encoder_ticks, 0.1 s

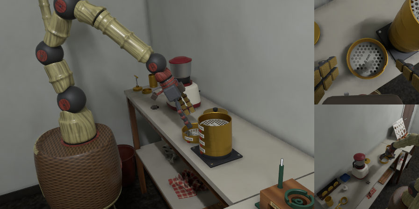R joints 25 -14 41 106 8 22 -14, 526 -210 80, 41 -13 -90, -29 -96 1, 132. Torso joints 98. Base. Camera 263 -1224 574, 12 92 -36, 98 -17 -10
2328,1885,2511,3252,2139,2301,1883,132,98,0,0,2048

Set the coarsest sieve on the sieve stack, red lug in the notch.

2328,1896,2522,3245,2157,2284,1866,132,98,0,0,2048
